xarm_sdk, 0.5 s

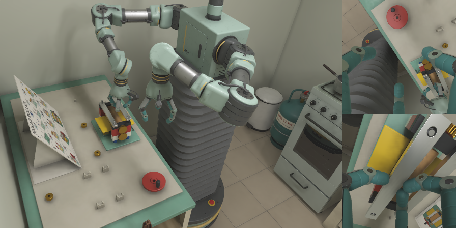R 415 -94 965, 4 -3 -100, 100 -1 4, 17, tips 0 -24 133, 8 10 128, -8 10 128. L 400 232 1173, 0 0 -100, 100 -1 0, 78, tips 0 47 146, 40 -24 147, -41 -23 147. Base. Camera 827 930 1847, -44 -64 -63, -86 50 9
right.set_servo_cartesian([415.4, -94.4, 965.2, 177.5, 1.7, 89.6])
right.set_gripper_position(101)
right.move_thumb(0.0, -23.6, 132.7)
right.move_index(8.2, 10.1, 128.5)
right.move_middle(-7.6, 10.1, 128.1)
left.set_servo_cartesian([400.5, 231.5, 1173.3, -179.9, 0.0, 89.5])
left.set_gripper_position(466)
left.move_thumb(0.0, 46.9, 146.4)
left.move_index(40.4, -23.9, 146.8)
left.move_middle(-40.9, -23.5, 146.7)
base.move(0.0, 0.0, 0.0)

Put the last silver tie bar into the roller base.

right.set_servo_cartesian([415.3, -94.7, 951.5, 177.5, 1.7, 89.7])
right.set_gripper_position(13)
right.move_thumb(0.0, -13.4, 126.7)
right.move_index(6.6, 4.1, 125.6)
right.move_middle(-6.0, 3.1, 125.2)
left.set_servo_cartesian([400.4, 231.7, 1173.3, -179.9, -0.1, 89.5])
left.set_gripper_position(469)
left.move_thumb(0.0, 46.8, 146.4)
left.move_index(40.6, -24.1, 146.9)
left.move_middle(-41.5, -23.7, 146.6)
